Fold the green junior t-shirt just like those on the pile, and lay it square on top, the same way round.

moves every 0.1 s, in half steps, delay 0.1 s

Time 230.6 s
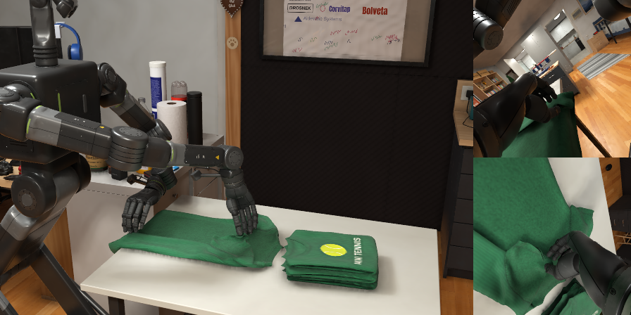C518 R501670601518577439516559579015t515531624i521562625m504562625r488563621l472565609e429598571 L420671606481581444526559576018t515470624i521437625m504437625r487436621l472435609e423634725

R499500507m500501500 L501498506
R499502522 L506498519
R499502533t500499500i500501500r500501500 L508498529t500501500i500499500m500499500r500499500l500499500
R499500533 L508500534
R496498526502500499500t500498500i500502500m500501500r500502500l500502500 L508498527502500499500t500502500i500499500m500499500l500499500
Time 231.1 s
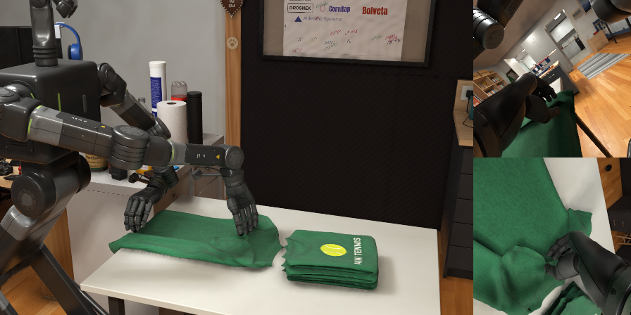C518 R501671604518577439516559579017t515531624i521563625m504563625r488563622l472565609e429598576 L421671610481581444526559576019t515470624i521436625m504436625r487436621l472434609e422632727

R494494516507502501500r500501500 L505496522505498498500t500501500
R493490510512502501500t500498500i500502500m500502500r500502500l500502500 L505492515509496496500t500502500i500498500m500499500r500498500l500498500
R492484506514504502500r500501500 L504488514514496496500t500501500i500499500m500499500
R492476506516504502500t500498500i500502500m500502500r500502500l500502500 L503482512515496495500t500502500i500498500m500498500r500498500l500498500e532464514
R491470504516504502500 L505476511515496495500
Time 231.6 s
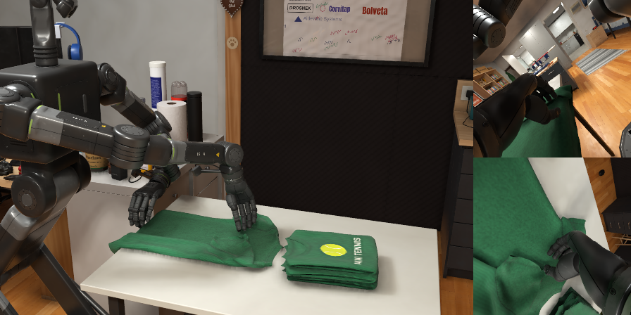C518 R500669610515582445517553583022t514528624i521565625m504565625r488566622l472568609e429598574 L424670617484585450526553581023t515472624i521434625m504435625r487433621l472432609e425625733

R490466502516504502500t501498500i500502500m500502500r500502500l500502500 L504472509514494496500t500502500i500498500m500498500r500498500l500498500
R491462504516504502500 L502468505514494496500
R490460502514502502500t500498500i500502500m500502500r500502500l501502500 L502466504514496496500i500498500m500498500
R492458501513502501500e503482472 L503464501514496496500t500501500i500499500m500499500
R494456501513504501500t500498500m500502500r500502500l500502500 L503462501512496497500t500502500i500499500m500499500r500499500l500499500
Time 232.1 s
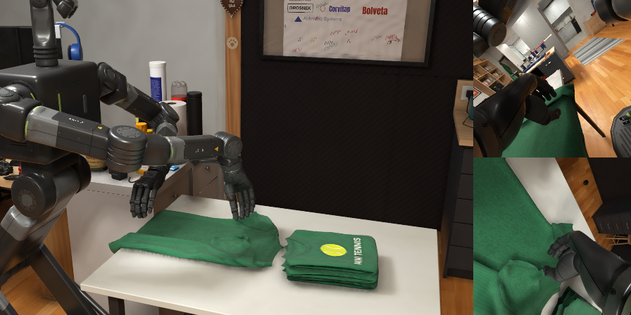C518 R498661611513589456519541589027t515526624i521568625m504568625r488569622l473570609e429595564 L425663619489591460524541588028t515474624i521432625m504432625r487431621l472430609e430619734

R494454501512504501500i500501500r500501500 L502462499512496497500m500499500
R493462499510502502500 L500470500509496496500
L497484499
hold
hold
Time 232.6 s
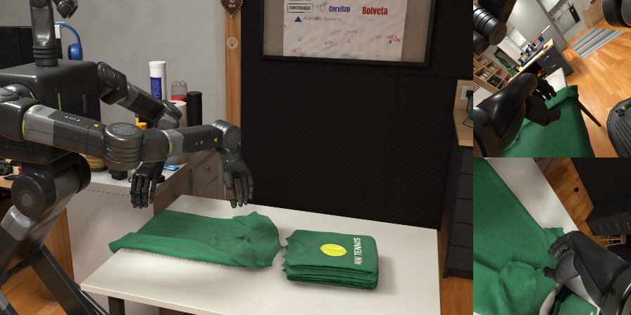C518 R497653612511592463520534592030t515524624i521569625m504569625r488570622l472572609e429593560 L426656619493594467522534591030t514476624i521431625m504431625r487430621l472429609e432618734

hold
hold
hold
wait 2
R481492478504502500500 L512490503504500500500
R465486456507504501500 L528484509506498499500
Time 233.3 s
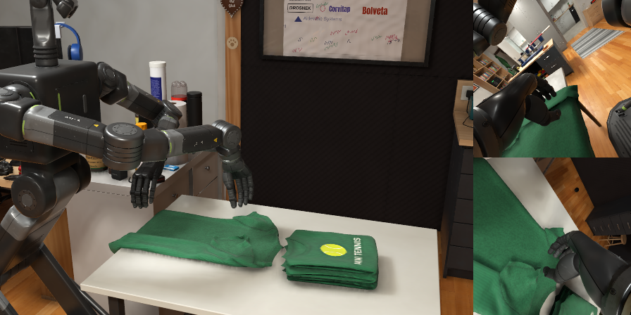C518 R496653611511593464520533592030t515524624i521569625m504569625r488570622l472572609e428593558 L427656620492594468522533592030t515476624i521431625m504431625r487430621l472429609e432617734

R457484442509504500500 L537480510508496499500
R455484448509504500500 L535482511508496499500
R455482452510506502500 L536482513508498499500
R453482457510506502500e466498432 L539482514508498499500
R452484460510506502500e462498434 L541482513508496499500
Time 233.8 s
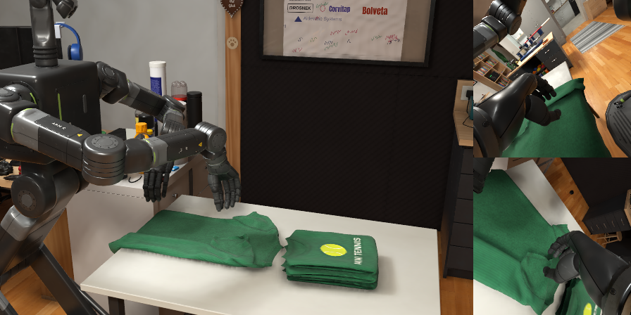C518 R486649599509595471524527593030t515524624i521569625m504569625r488570622l472572609e422595541 L436652623494596474520527594030t515476624i521431625m504431625r487430621l472429609e435613734

R451486463512504501500e463502440 L541484513508496499500
R450488470512504501500 L541488513508496499500
R450490476509506500500 L541488515510496498500
R450492487510506502500 L541490515509496496500
R451494493512506501500 L546494515507496497500
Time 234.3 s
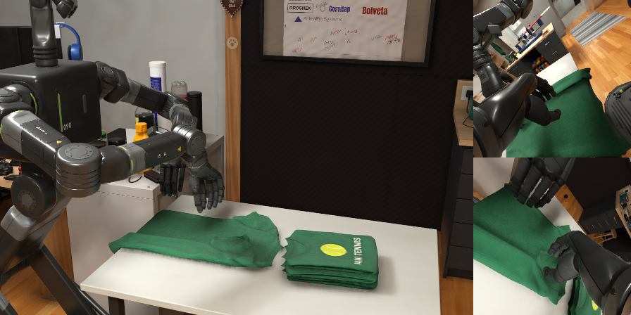C518 R473647592507597479528518594030t515524624i521569625m504569625r488570622l472572609e412595525 L448649627496598481517520597030t515476624i521431625m504431625r487430621l472429609e438609735

R450494505512504501500 L547498518505494498500
R447496513511502504500 L548498520503494497500
R439498520509502505500 L548498520503494497500
R430500524511502504500 L549498522503494497500
R426498526511502504500 L551496521503494497500
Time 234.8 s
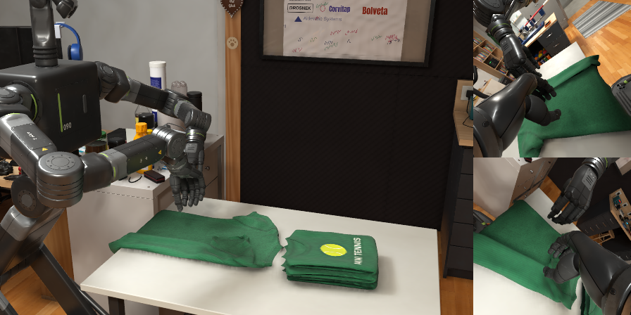C518 R457646596504599489531509595030t515524624i521569625m504569625r488570622l472572609e402599517 L462649633500599485512515598030t515476624i521431625m504431625r487430621l472429609e439606735

R427498528511502504500e474508481 L551496521503494497500
R430498529510502502500 L551498521505494496500
R433500527511502504500 L551500521505494496500
R445500524509500505500 L550498519503494497500
R458498523508500503500 L549498518502494495500
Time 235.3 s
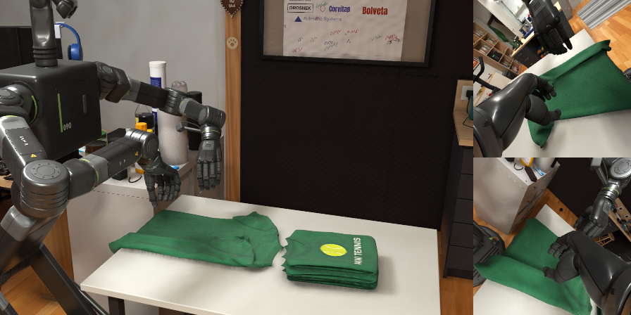C518 R441646602501600497532502595030t515524624i521569625m504569625r488570622l472572609e397601513 L475649639503599487508512599030t515476624i521431625m504431625r487430621l472429609e440605735

R467500525 L550496515502494495500e510492493
R474502531 L550498513503494497500e513492490
R481504537 L548498510503494497500
R484508544 L547500508503494497500
R488510551 L548500505501494497500
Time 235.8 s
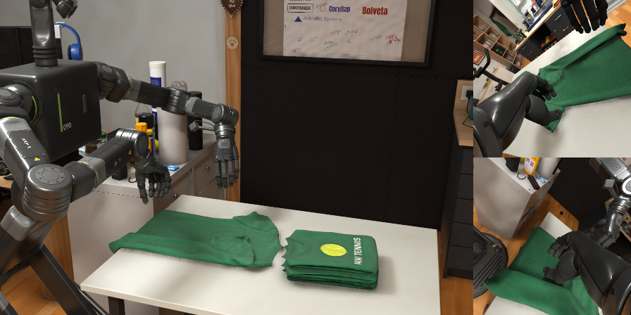C518 R434647611500600500532500595030t515524624i521569625m504569625r488570622l472572609e397605515 L488649642506599490502510599030t515476624i521431625m504431625r487430621l472429609e442604733

R492510556 L548502505501494497500
R497512558 L545504504501494497500
R500514559 L543506503501494497500
R502514560 L542506501501494497500
R506514563 L543506499501496497500
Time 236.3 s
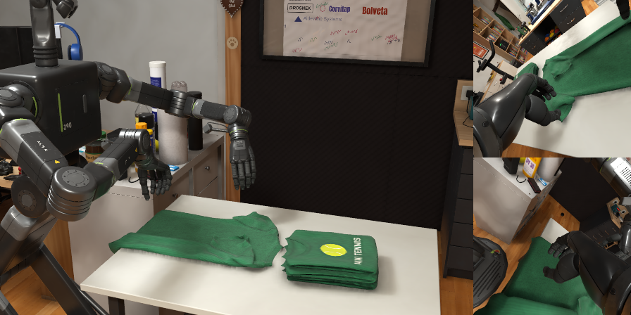C518 R434651628500600500532500595030t515524624i521569625m504569625r488570622l472572609e408611529 L502651644509599491497509600030t515476624i521431625m504431625r487430621l472429609e446605727

R509514564 L541508499501496497500
R511516565 L540508498501496497500
R513516564 L540508498501494497500
R513514560 L538508496501494497500
R508508538 L521504497
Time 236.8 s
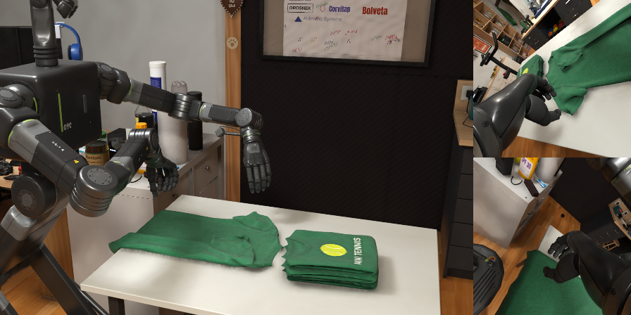C518 R437655643500600500532500595030t515524624i521569625m504569625r488570622l472572609e414615542 L513653644510599492493509599030t515476624i521431625m504431625r487430621l472429609e450607722

L505498498
hold
hold
hold
R499506503 L498508501
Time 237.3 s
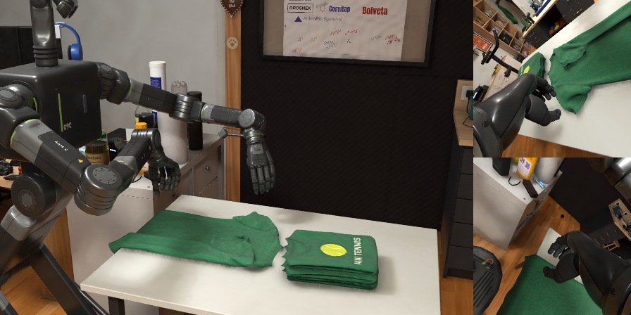C518 R438656647500600500532500595030t515524624i521569625m504569625r488570622l472572609e415616547 L515653643511599492492509599030t515476624i521431625m504431625r487430621l472429609e451607720

R498516505498500501500e503500507 L497518503r500499500l500499500
R496522506 L496524502500498500500
R496520506 L496526502499498498500
R493522505498500501500 L496526500497498499500
R496524506 L496526502i500499500m500499500
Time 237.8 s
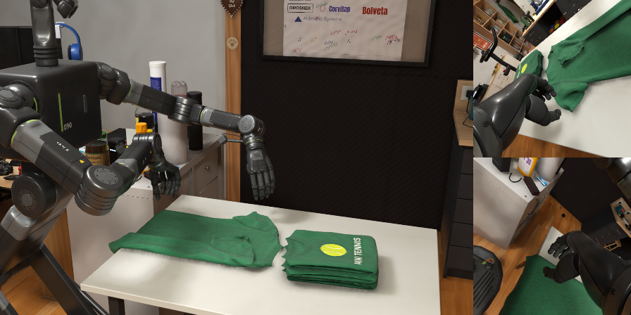C518 R437662648499600498532502595030t515524624i521569625m504569625r488570622l472572609e415618549 L515660644511599491491510599030t515476624i521431625m504431625r487430621l472428609e449610719

R496526506498502501500 L495528502
R496526506497502499500 L497530503499498498500
R496524506497500499500 L496528502
R496522506498500501500 L496524502497498499500t500501500
R496520506498500501500 L496522502e496504502
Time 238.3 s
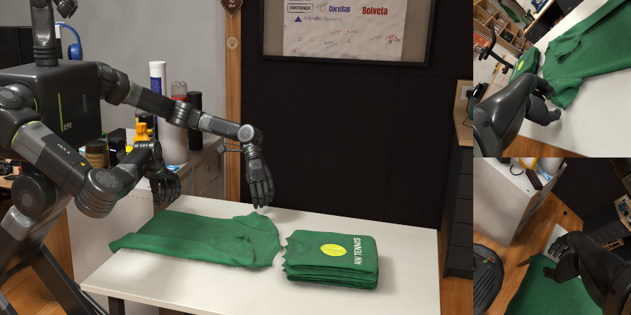C518 R437668650499600496533504594030t515524624i521569625m504569625r488570622l472572609e414620552 L514667645512599490490511599031t515476624i521430625m504430625r487430621l472428609e448613719

R495520504498500501500 L496522502
R496516502 L497516499
R497512499 L498514495
R497510499 L499512494
R497512499 L499512494
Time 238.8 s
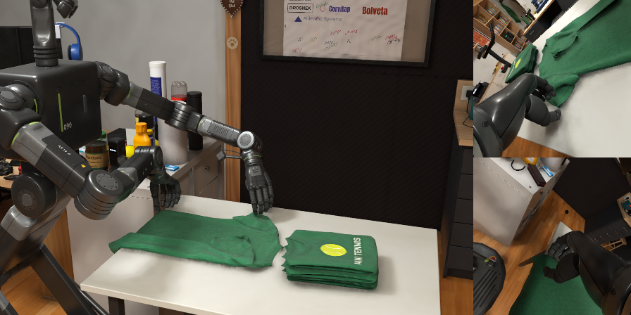C518 R437673651498600495533505594030t515524624i521569625m504569625r488570622l472572609e413623553 L514673645512599490490512599032t514477624i521430625m504430625r487430621l472428609e447615718

R497512499 L498512496
R500510500 L498510496
Lt501500500
hold
hold
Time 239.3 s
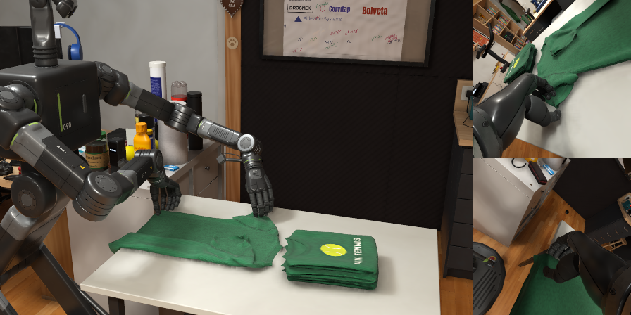C518 R437675651498600496533505594030t515524624i521569625m504569625r488570622l472572609e413623554 L514675644512599490490511599032t515477624i521430625m504430625r487430621l472428609e448615717

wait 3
R498500496t500503500i500499500m500499500r500495500l500495500 L498504496t501499500i500501500m500501500r500504500l501503500
R498500495t501508498i500496499m500498499r500494500l500494500 L498504495t501494499i500504499m500502499r500506500l501506500
R497500493t501515496i499492498m500496499 L497502493t501486497i500508498m500504499l500505500
R497500493t502521493i499489497m500494498r500497500l500497500 L497502493t501482496i499509498m500504499
R497498493t502522492i499488497m501493498 L499500494t502478493i499511497m500506498r500502500l500502500
Rt502516493i500490497m501494498r500498500l500498500 L498498495t502483494i500509498m500506499r500503500l500503500
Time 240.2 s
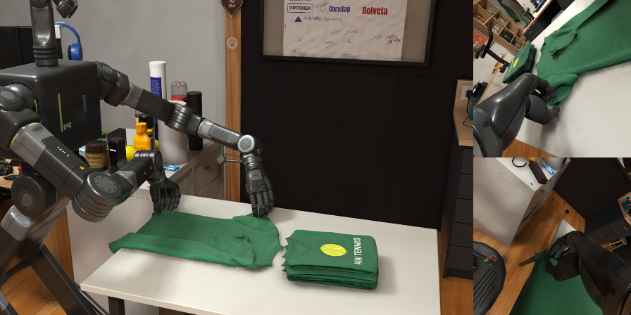C518 R436676650498600495533505594003t517543619i520559623m504564624r488563622l472565609e412624553 L514675643512599490490511599010t516462621i521439623m504434624r487435621l472433609e448616716

R496496495t501511496i500492498m500495499r500497500l500497500 L498496495t501489496i500507498m500506499r500504500l500504500
R496498495i500491497r500497500l500497500 L498496495t501491497i500508498m500505500r500504500l500504500
R495498493t501509497i500490497m500496500r500496500l500496500 Lt501491496i499510497m500504499r500504500l500504500
Rt501510496i500489496m500495499 L498498496t501490496i499511497m501504500r500503500l500503500
R496498495r500497500l501497500 L498498496t501489495i499512496m501503499r500503500l500503500
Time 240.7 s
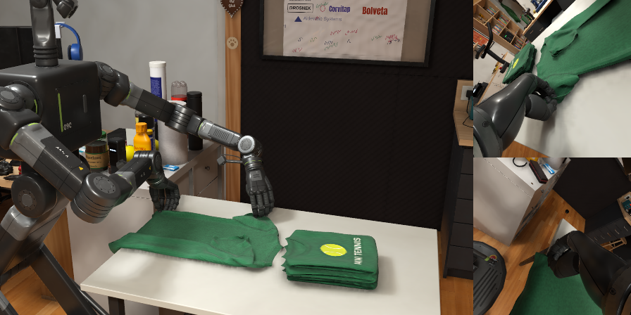C518 R436676649498600495533505594000t517548618i521559624m504560623r488560622l472561609e412624552 L515675642512599490490512599000t517454619i521442624m504442623r487441621l472439609e448616715

R498498495t501511495i499487496m500495499 L499496494t502487495i500513496m500503500r500503500l500503500
R497498493t501512495r500498500l500498500 Lt502486494m500503499
R497498493t501513494i499486495m501495498r500498500l500498500 L498498495t502485494i500515495m500503500r500502500l500502500
R497500493t501515493i499485494m501494498r500497500l500498500 L498498495t502484492i499516494m500503499r500503500l500502500
R496500495i499484494l500498500 L498498495t502484492m500504499l500503500
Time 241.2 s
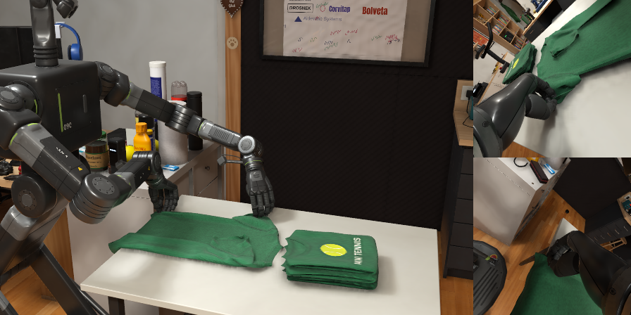C518 R436675647498600495533505594000t517549619i521558625m504557624r488555622l472557609e411623550 L515675641512599490490512599000t516452620i522442625m504447623r487445621l472443609e448616715

Rt501515492 Lt502483491i498517493r500502500
Rt501516492m500494498r500499500l500498500
Ri498483494r500499500 Lr500501500l501501500
Lt503484492m500502500r500501500
Rt501518491i498483493m500495498r500498500l500499500
Ri498483493m500495498l500499500 Li497517493m500503499r500501500l500501500
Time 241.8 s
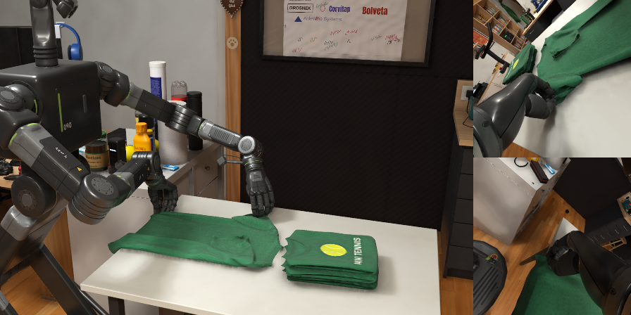C518 R435675647498600496533505594000t518548620i521557626m504553623r488553622l472554609e411623550 L515675641512599490490512599000t516450619i522443625m504449623r487448621l473446609e448616714

Rl500499500 Lt503484492
Ri499482493r500499500l500499500
Rt502519490 Li500519493
Lr500501500
Rm501494498r500499500l500499500 Ll500501500
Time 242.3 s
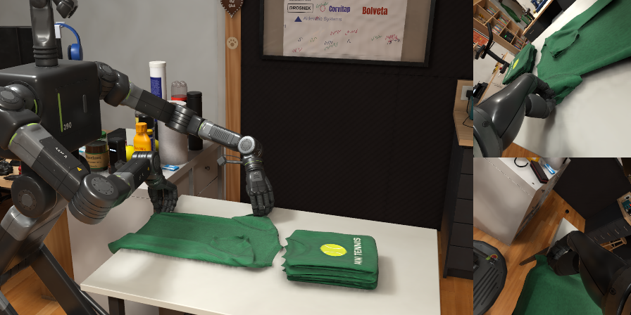C518 R435675647498600496533505594000t517548621i521557626m504553624r488551622l472553609e411623550 L515675641512599490490512599000t515451620i521443626m504449623r487449621l472447609e448616714

Ri499481492 Lt503483491m501503499
hold
Rt502520490 Lt503482491r500501500
hold
Rm500494497r500499500 Li498519492m500504498
R498500496t502520489l501499500 L497498499l500501500
R498496496502500499500 L497490497502500499500
R498494496 L497482497504502498500i494517493m500504498r500501500
